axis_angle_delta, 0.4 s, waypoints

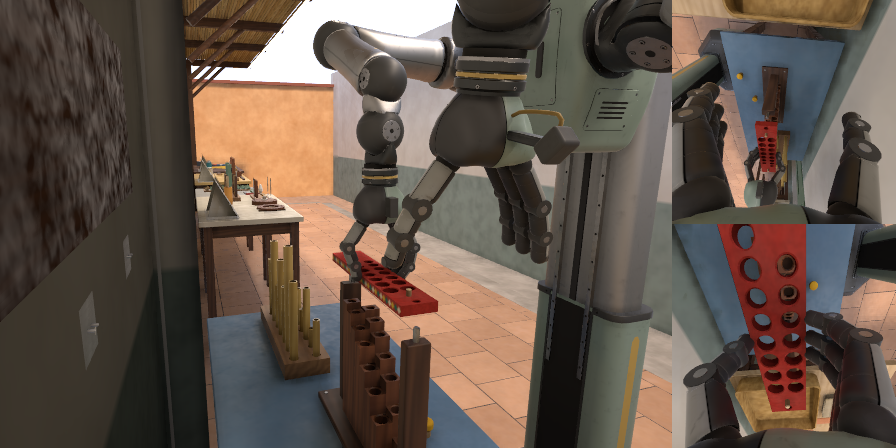R 431 53 341, -2 1 -100, -100 1 2, 54, tips 0 -42 145, 23 29 146, 0 29 147, -23 30 147. L 476 357 460, -1 -17 -99, 100 -1 -1, 126, tips 0 76 145, 23 -74 147, 0 -74 147, -23 -74 147. Base. Camera 728 721 567, -30 -93 -20, -95 31 0

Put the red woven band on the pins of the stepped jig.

right position: 0.2 0.0 -1.1; rotation: 0.46 -0.89 -0.04 0.4; gripper: 3.8; thumb: 0.0 1.6 -0.2; index: 0.0 -0.9 -0.2; middle: 0.0 -1.0 -0.2; ring: 0.0 -1.0 -0.2
left position: 0.0 -0.1 0.0
base: 0.0 0.0 0.0
